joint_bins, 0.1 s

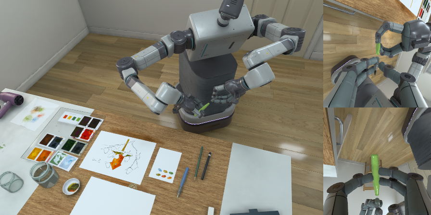R joints 101 75 -66 97 -52 80 19, 627 -271 65, 0 71 -71, -100 0 0, 7, tips 0 -15 129, 12 10 130, -12 9 131. L joints 135 -2 -84 60 138 -83 127, 634 -210 138, -42 -51 -75, -33 -68 65, 3, tips 0 11 145, 12 -8 147, -12 -9 146. Torso joints 18. Camera 1287 -560 873, -67 10 -74, 23 97 -8

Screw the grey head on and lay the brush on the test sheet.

128 128 128 128 128 128 128 0 128 128 128 128 128 128 128 128 128 130 123 127 123 126 125 131 0 128 128 128 128 128 128 128 128 128 128
